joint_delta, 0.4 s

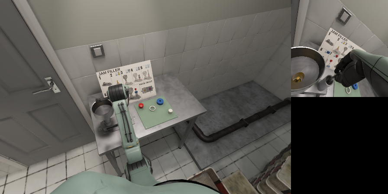R joints -64 23 112 -11 -95 11, 361 533 225, 6 6 -100, 66 75 8, 0, tips 20 46 148, 31 65 149, 8 65 149, -13 51 68. Torso joints 694. Base. Head 45 48. Camera 86 56 853, 48 47 -74, 70 -71 0

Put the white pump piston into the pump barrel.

R499482487500532506499t501507497i499496499m500497498r500500500 E499500
